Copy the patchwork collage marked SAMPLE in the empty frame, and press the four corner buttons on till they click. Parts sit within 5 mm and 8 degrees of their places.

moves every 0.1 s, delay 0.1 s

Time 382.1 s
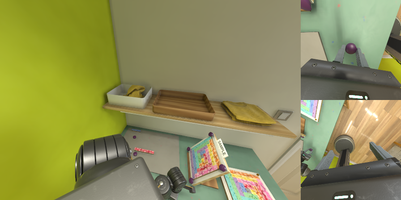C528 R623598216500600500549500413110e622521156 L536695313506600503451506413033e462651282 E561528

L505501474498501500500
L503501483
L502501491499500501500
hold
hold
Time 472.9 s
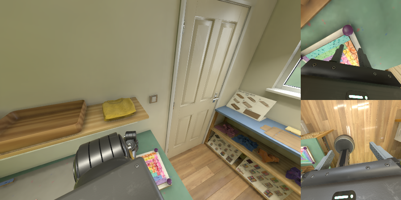C528 R623598216500600500549500413110e622521155 L469690376499600500536500593043e471650300 E561528

L555493504500492499500
L556493504500492499500
L555492503500491500500
L555492504500491499500
L555492504500491499500
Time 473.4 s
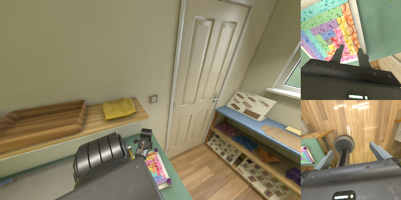C528 R623598216500600500549500413110e622521155 L496687378499600500521500598043e474650304 E561528

L555492504500492499500
L555492503500492500500
L554493503500492499500
L553492504500491499500
L551493503500492499500
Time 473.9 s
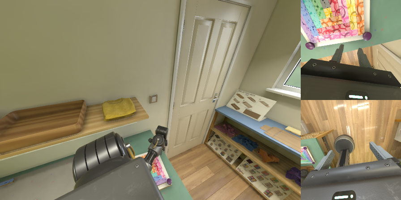C528 R623598216500600500549500413110e622521155 L523683379500600500507500600043e483647314 E561528

L545493503500494500500
L536494503500495500500
L525496502
L517497501
hold
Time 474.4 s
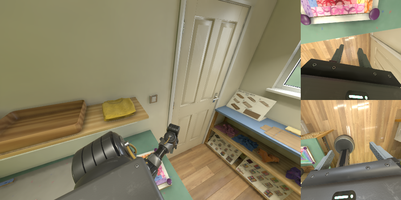C528 R623598216500600500549500413110e622521155 L542680380499600500498500600043e494642321 E561528

L503499500
hold
hold
hold
hold
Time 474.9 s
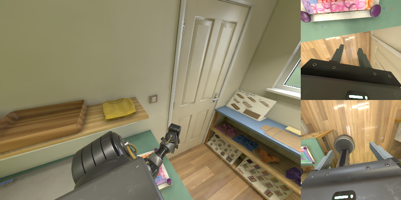C528 R623598216500600500549500413110e622521155 L543680381499600500498500600043e496641322 E561528

hold
hold
hold
hold
hold
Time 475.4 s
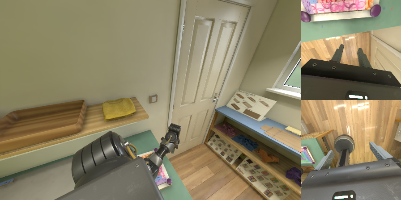C528 R623598216500600500549500413110e622521155 L543680381500600500498500600043e496641322 E561528

done
